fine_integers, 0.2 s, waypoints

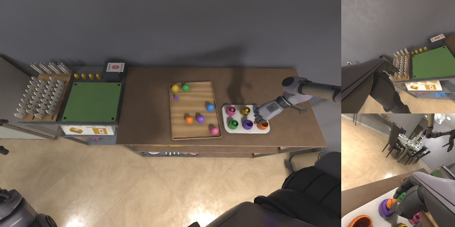R 204 -583 112, 0 0 -100, 0 100 0, 3, tips 15 33 124, 21 59 125, 5 43 69, -12 41 61, -27 38 55. L 594 426 366, 0 0 -100, -100 0 0, 96, tips 15 12 123, 26 -105 124, 5 -106 125, -16 -106 122, -40 -102 103. Camera 210 -28 851, 33 -19 -92, -49 -87 0
20353,-58318,11207,25,31375,22,319,1464,3288,12420,2147,5873,12537,500,4340,6877,-1151,4107,6055,-2729,3842,5529,59390,42554,36567,22209,-22212,15,9600,1501,1197,12309,2592,-10542,12444,500,-10618,12530,-1612,-10633,12168,-3972,-10202,10319

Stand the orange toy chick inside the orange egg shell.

18109,-62952,11147,-2,31432,-15,0,1575,3750,12300,2041,5426,12384,500,4339,6945,-1138,4110,6046,-2709,3853,5530,59368,42569,36560,22210,-22218,0,9600,1500,1195,12310,2592,-10540,12445,500,-10617,12531,-1612,-10633,12168,-3972,-10201,10319
